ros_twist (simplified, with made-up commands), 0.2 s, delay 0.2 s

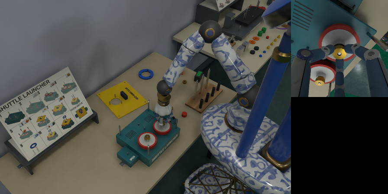R 359 243 872, 0 0 -100, -99 -16 0, 22, tips 0 -20 146, 17 9 146, -16 10 146. Base. Camera -353 924 2022, 56 -44 -70, -62 -78 0

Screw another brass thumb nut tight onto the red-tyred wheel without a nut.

twist: {linear: {x: -0.001, y: -0.003, z: 0.001}, angular: {x: -0.02, y: 0.03, z: -2.10}}
gripper: {position: 0.007}
thumb: {thumb_x: 0.000, thumb_y: 0.000, thumb_z: 0.000}
index: {index_x: 0.000, index_y: 0.000, index_z: 0.000}
middle: {middle_x: 0.003, middle_y: -0.006, middle_z: -0.001}
cmd_vel: {linear: {x: 0.000, y: 0.000}, angular: {z: 0.00}}
